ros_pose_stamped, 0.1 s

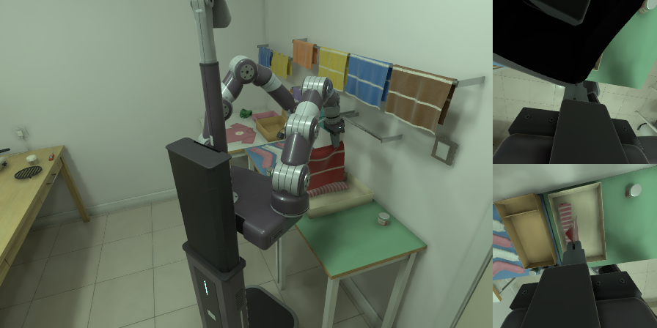R 570 -83 305, 19 -10 -98, -50 -87 -1, 2. L 415 0 300, 18 -10 -98, -50 -87 0, 3. Base. Camera -571 -633 927, 61 61 -50, 68 -73 -6
right_pose: {position: {x: 0.5700, y: -0.0835, z: 0.3047}, orientation: {x: 0.960, y: -0.257, z: 0.105, w: 0.024}}
right_gripper: {position: 0.0024}
left_pose: {position: {x: 0.4151, y: 0.0004, z: 0.3001}, orientation: {x: 0.961, y: -0.256, z: 0.098, w: 0.027}}
left_gripper: {position: 0.0027}
base: {forward: 0.0000, left: 0.0000, turn_left: 0.000}

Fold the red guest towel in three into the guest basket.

right_pose: {position: {x: 0.5702, y: -0.0836, z: 0.3047}, orientation: {x: 0.960, y: -0.257, z: 0.106, w: 0.024}}
right_gripper: {position: 0.0033}
left_pose: {position: {x: 0.4149, y: 0.0006, z: 0.3002}, orientation: {x: 0.961, y: -0.256, z: 0.099, w: 0.027}}
left_gripper: {position: 0.0033}
base: {forward: 0.0002, left: 0.0001, turn_left: 0.001}
